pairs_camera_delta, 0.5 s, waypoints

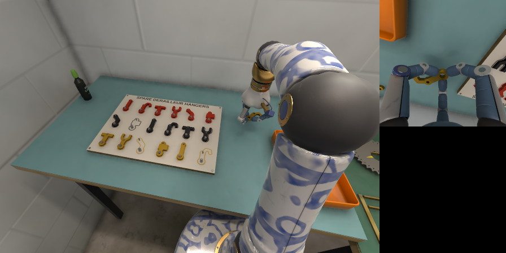R 224 -27 658, 1 67 75, -94 -25 23, 17, tips 0 -17 131, 14 8 131, -15 8 131. Base. Camera 1509, 0 -67 -74

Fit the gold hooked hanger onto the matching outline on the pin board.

position x=-156 y=+100 z=-85 rotation rx=-0.6 ry=-21.8 rz=-23.5 grip=-15 thumb thumb_x=+0 thumb_y=+8 thumb_z=-5 index index_x=-10 index_y=-6 index_z=-7 middle middle_x=+12 middle_y=-7 middle_z=-8 | base forward=+0 left=+0 turn_left=+0.0
